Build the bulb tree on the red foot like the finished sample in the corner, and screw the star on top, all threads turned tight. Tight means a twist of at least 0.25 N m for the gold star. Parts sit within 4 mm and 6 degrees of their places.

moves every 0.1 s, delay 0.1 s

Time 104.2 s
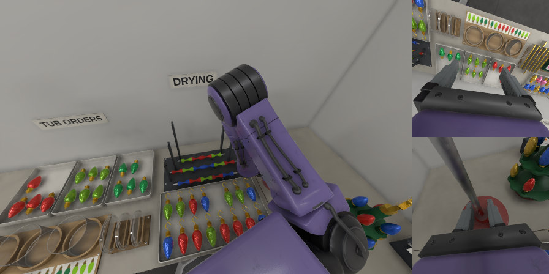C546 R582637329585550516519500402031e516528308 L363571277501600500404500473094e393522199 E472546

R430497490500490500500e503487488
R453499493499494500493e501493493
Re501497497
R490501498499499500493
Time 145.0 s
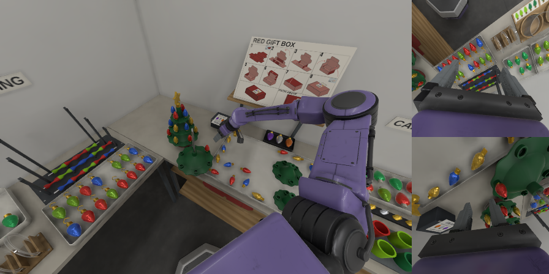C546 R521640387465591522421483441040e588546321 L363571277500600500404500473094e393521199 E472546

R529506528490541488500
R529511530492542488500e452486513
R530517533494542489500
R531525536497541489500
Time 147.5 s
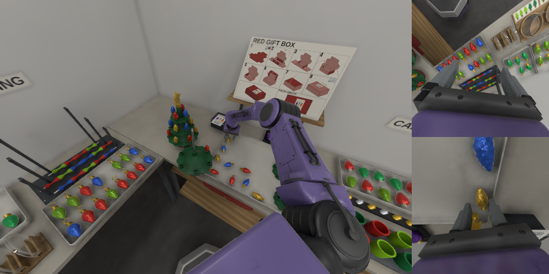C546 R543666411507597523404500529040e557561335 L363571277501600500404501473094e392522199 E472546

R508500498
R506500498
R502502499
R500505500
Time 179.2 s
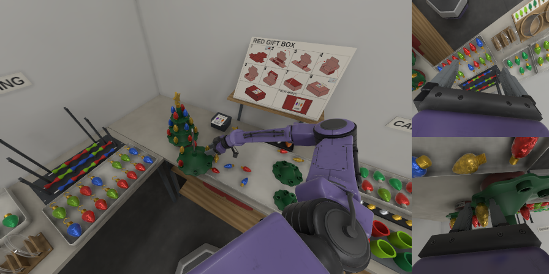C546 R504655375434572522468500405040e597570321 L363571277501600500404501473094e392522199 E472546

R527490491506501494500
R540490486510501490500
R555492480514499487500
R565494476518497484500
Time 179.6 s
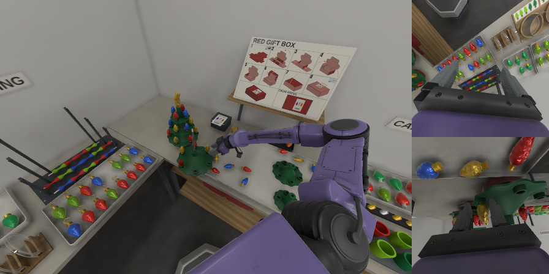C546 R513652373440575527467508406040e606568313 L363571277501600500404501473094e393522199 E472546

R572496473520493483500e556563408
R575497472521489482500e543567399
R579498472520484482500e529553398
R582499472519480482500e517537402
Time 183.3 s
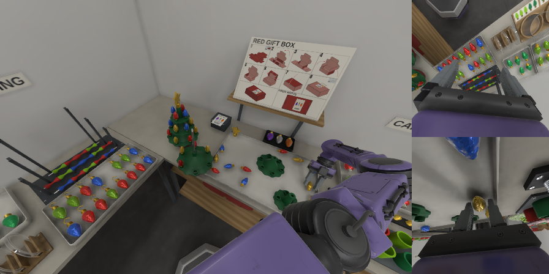C546 R636670326466580450583500444029e619580293 L363571277501600500404501473094e392522199 E472546

R500501500500500500495
hold
R500499500
R500494500
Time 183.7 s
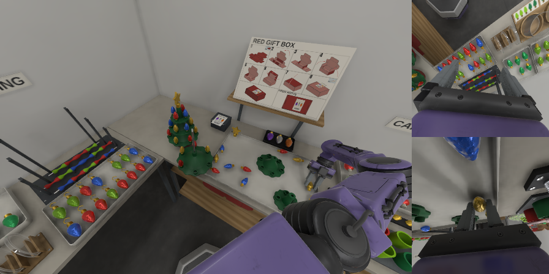C546 R636670326466580450583500444028e619580293 L363571277501600500404501473094e392522199 E472546

R497485500500501500495
R488472501498507497500
R478461501496515494500
R466458503494524490500
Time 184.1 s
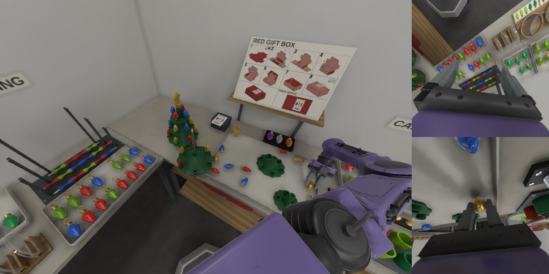C546 R634665326466580451581498441028e621580286 L363571277500600500404500473094e392522199 E472546

R457463504491530487500
R450471505489534486500
R447478505488537486500
R445483505487538487500
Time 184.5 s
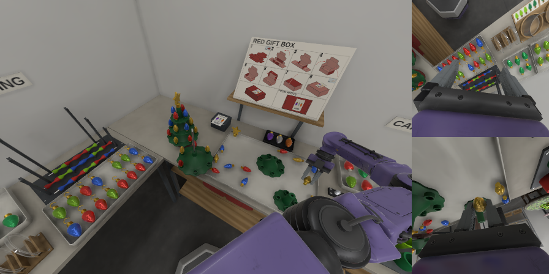C546 R621655328462581455558483421028e624576277 L363571277501600500404500473094e392522199 E472546

R444486505487539488500
R443488505486539489500
R443490505485539489500
R444491505484538490500
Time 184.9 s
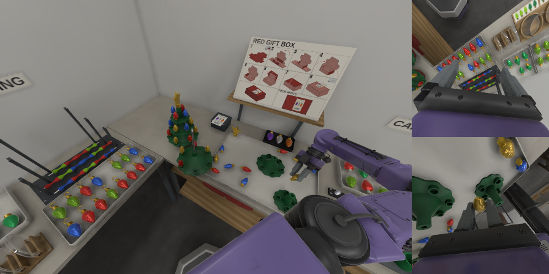C546 R605650330456581461520466408028e625573273 L363571277500600500404500473094e392522199 E472546

R444492505484538490500
R444493505483538491500
R444494505483538491500
R444495505482538492500
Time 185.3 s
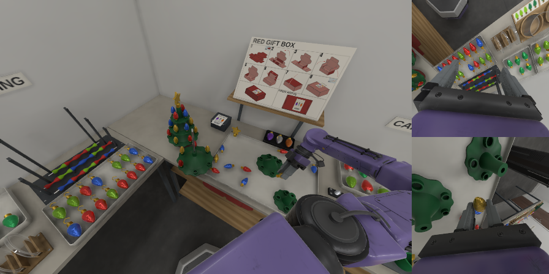C546 R588648331451580466479451415028e625571273 L363571277500600500404500473094e392522199 E472546

R444495505482538493500
R444496505482538493500
R445496505481537494500
R445496505480537495500
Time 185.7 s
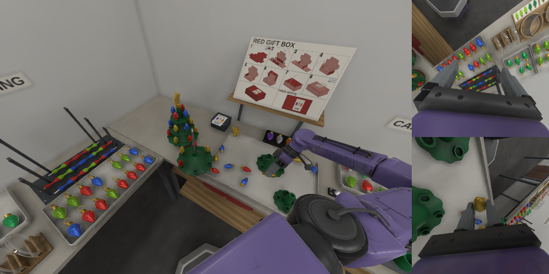C546 R571647333445579472445441441028e625569275 L363571277500600500404500473094e392522199 E472546

R445496505479537495500
R444497505479537496500
R445497505478536496500
R445498505478536497500
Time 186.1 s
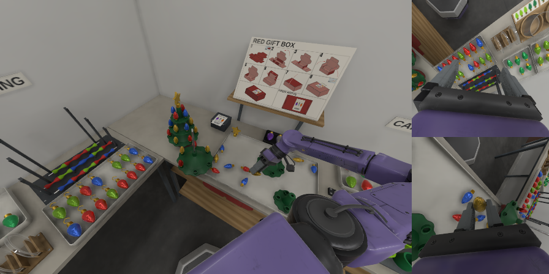C546 R554646334440576478426436481028e624569280 L363571277500600500404500473094e392522199 E472546

R445497506478536498500
R445498505477536498500
R445498506477535499500
R445499505476535500500
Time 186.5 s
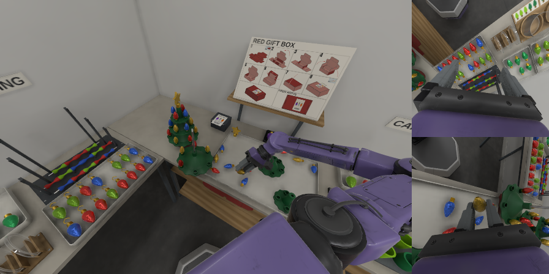C546 R537645336434574484425439524028e622570287 L363571277500600500404500473094e392522199 E472546

R445499505475534501500
R445499505474534501500
R445499506474534502500
R445500505474533502500
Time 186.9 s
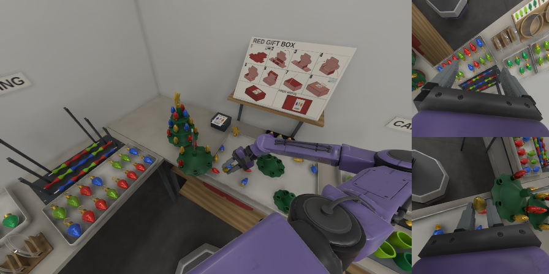C546 R523645338430571489438448559028e619572294 L363571277500600500404500473094e392522199 E472546

R446501506473533503500
R446502506473532503500
R447502506473532504500
R450503505474529504500
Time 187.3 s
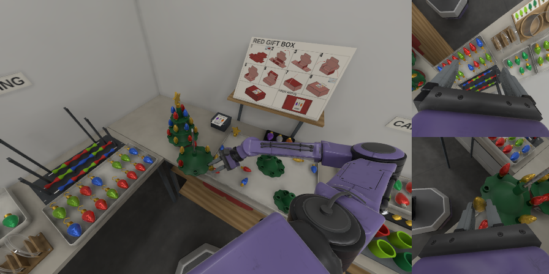C546 R504646340425566495469472591028e612577306 L363571277500600500404500473094e392522199 E472546

R455504504477526504500
R464506503481520504500
R473507503486515503500
R484507503491509502500
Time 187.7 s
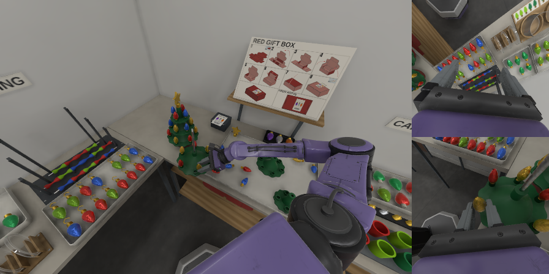C546 R491647341422562500495494600028e605581313 L363571277501600500404500473094e392522199 E472546

R492506501
R497504501498502500500
hold
R500501500
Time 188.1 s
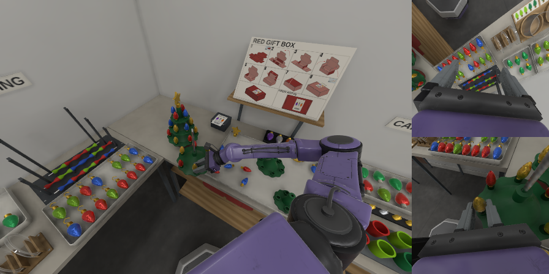C546 R488649341421561501501500600028e603581315 L363571277501600500404500473094e392522199 E472546

hold
hold
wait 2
R500501500501500500500
R500502500
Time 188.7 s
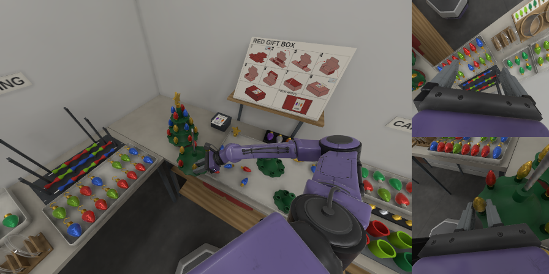C546 R487649341421562501501500600028e603581315 L363571277501600500404501473094e392522199 E472546

R500504499502499500500
R500506499
R500508500
R500508500500500500500
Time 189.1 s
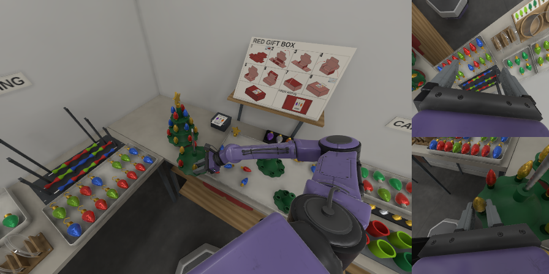C546 R487650341421562501501498600028e603582315 L363571277501600500404501473094e392522199 E472546

R500508500
R500508500
R500508500
R500507500
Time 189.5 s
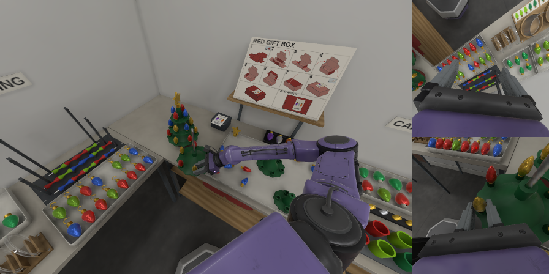C546 R487653341421562501501499600028e602583316 L363571277501600500404501473094e392522199 E472546

R501505500
hold
hold
hold
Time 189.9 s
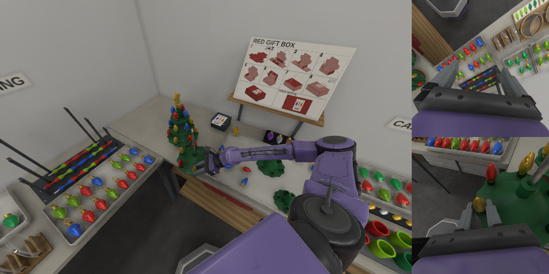C546 R487654341421561502501499600028e602583316 L363571277501600500404501473094e392522199 E472546

hold
hold
hold
hold
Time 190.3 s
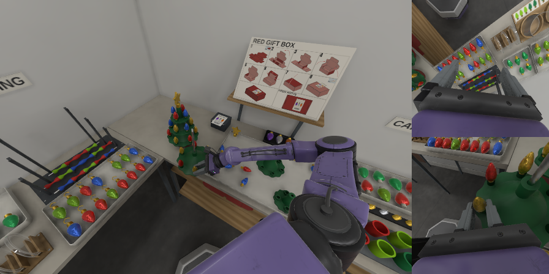C546 R487654341421561502501499600028e602583316 L363571277501600500404501473094e392522199 E472546

hold
hold
R500500500500500500500
hold
hold
hold
R500500500500500500512
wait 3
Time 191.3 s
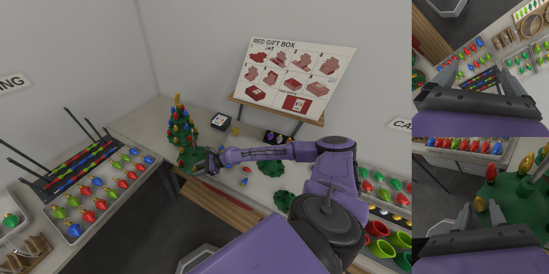C546 R488654341421561502501499600040e602583316 L363571277501600500404501473094e392522199 E472546

hold
R503497500502499499500
R507494501505497498500
R516491502511491495500
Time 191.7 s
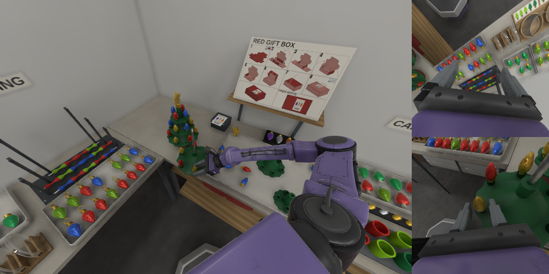C546 R488654341421561502500498600040e603582315 L363571277501600500404501473094e392522199 E472546

R524491503518485492500
R531492503524479489500
R535494504528475488500
R537496505529473487500
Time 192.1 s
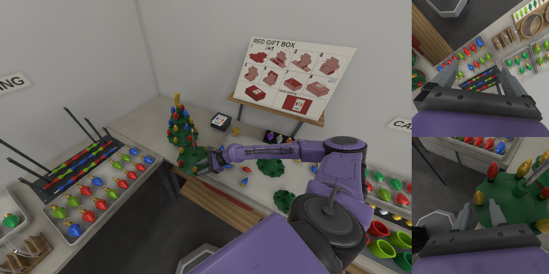C546 R495651342426567502485480597040e607579311 L363571277501600500404501473094e392522199 E472546

R537497505529471487500
R537499506528470487500
R537500505527469486500
R537500506526468486500
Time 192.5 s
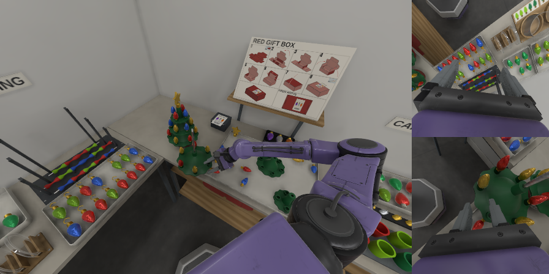C546 R505650344434575503457459581040e611577307 L363571277501600500404501473094e392522199 E472546

R537500505525467486500
R537501505523467486500
R537501505522466486500
R537502505521465486500
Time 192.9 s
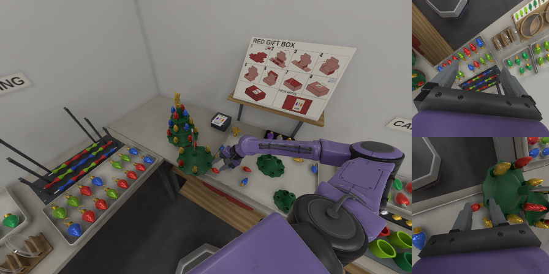C546 R518650345446584504425450543040e615575301 L363571277501600500404501473094e392522199 E472546

R537502506520464486500
R537503506519463486500
R537503506518463486500
R537504505517463486500
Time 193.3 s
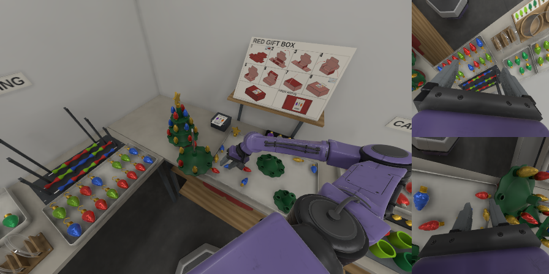C546 R529651347457590504410457501040e617574298 L363571277501600500404501473094e392522199 E472546

R537504505516462485500
R537505505515462485500
R537506505513461485500
R537508505512461485500
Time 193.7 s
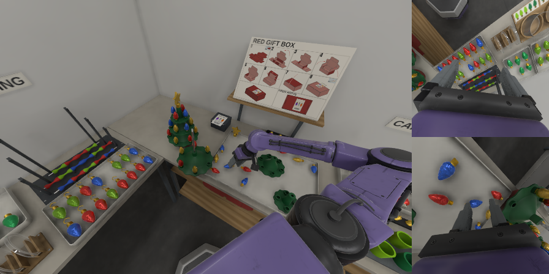C546 R540652349470595505412474459040e619573295 L363571277501600500404501473094e392522199 E472546

R536509505510461485500
R534512505509463486500
R531515505507466487500e501498500
R525519504505473490500e500498503
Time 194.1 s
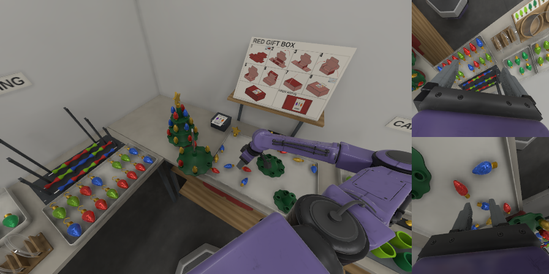C546 R551655350482598506434492425040e619573293 L363571277501600500404501473094e392522199 E472546

R518521503503481493500
R510519502502488496500
R505514501
R502508500
